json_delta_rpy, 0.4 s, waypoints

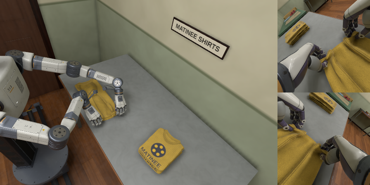R 549 -27 15, 11 8 -99, 61 -79 0, 12, tips 16 37 121, 21 63 124, 4 66 124, -13 64 122, -28 66 109. L 686 39 16, -14 -4 -99, -25 97 0, 13, tips 16 -37 121, 21 -63 124, 4 -66 124, -13 -65 122, -28 -67 109. Base. Camera 661 -752 1026, 15 69 -71, 99 -13 8

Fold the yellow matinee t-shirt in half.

{"right": {"position": {"x": -3.0, "y": 4.3, "z": -1.0}, "grip": 0.00, "thumb": {"thumb_x": 0.1, "thumb_y": 4.1, "thumb_z": -0.9}, "index": {"index_x": 0.0, "index_y": -4.6, "index_z": -0.9}, "middle": {"middle_x": 0.0, "middle_y": -4.4, "middle_z": 0.0}, "ring": {"ring_x": 0.0, "ring_y": -3.4, "ring_z": 0.0}, "little": {"little_x": 0.6, "little_y": -4.2, "little_z": 0.0}}, "left": {"position": {"x": -0.4, "y": 4.8, "z": -0.4}, "rotation": {"roll": -0.1, "pitch": -0.1, "yaw": 0.2}, "grip": 0.04, "thumb": {"thumb_x": 0.3, "thumb_y": -5.1, "thumb_z": -1.0}, "index": {"index_x": 0.0, "index_y": 5.0, "index_z": -0.9}, "middle": {"middle_x": 0.0, "middle_y": 4.6, "middle_z": 0.1}, "ring": {"ring_x": 0.0, "ring_y": 3.9, "ring_z": 0.0}, "little": {"little_x": 0.0, "little_y": 3.9, "little_z": 0.0}}, "base": {"forward": 0.0, "left": 0.1, "turn_left": 0.0}}
